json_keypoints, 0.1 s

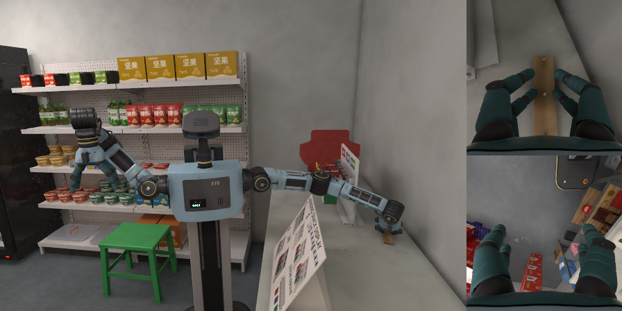R 303 -365 397, 0 0 -100, 0 100 0, 112, tips 19 -66 131, 19 66 131, -19 66 131, -19 -66 131. L 166 817 32, -58 39 -71, 56 83 0, 28, tips 18 22 131, 19 -22 131, -19 -18 130, -19 22 131. Base. Camera 1211 -24 701, -96 12 -25, 14 99 -4
{"right": {"points": [303.1, -365.6, 516.9, 302.8, -431.2, 396.7, 302.8, -299.5, 397.0], "thumb": [18.6, -65.9, 131.1], "index": [18.6, 65.7, 131.2], "middle": [-18.6, 65.7, 131.2], "ring": [-18.6, -65.7, 131.2]}, "left": {"points": [235.5, 769.9, 117.2, 179.1, 836.6, 31.5, 152.5, 796.9, 31.5], "thumb": [18.2, 22.2, 130.8], "index": [18.6, -21.8, 131.1], "middle": [-18.6, -18.4, 130.1], "ring": [-18.6, 22.2, 130.9]}, "base": [0.0, 0.0, 0.000]}

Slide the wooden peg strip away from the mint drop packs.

{"right": {"points": [303.0, -365.2, 516.9, 302.9, -430.9, 396.8, 302.9, -299.2, 397.0]}, "left": {"points": [210.4, 795.8, 113.7, 153.7, 863.8, 29.1, 126.6, 823.8, 29.0], "thumb": [18.2, 21.6, 131.6], "index": [18.6, -22.4, 131.0], "middle": [-18.6, -19.7, 130.9], "ring": [-18.6, 21.6, 130.9]}, "base": [0.1, 0.0, -0.001]}
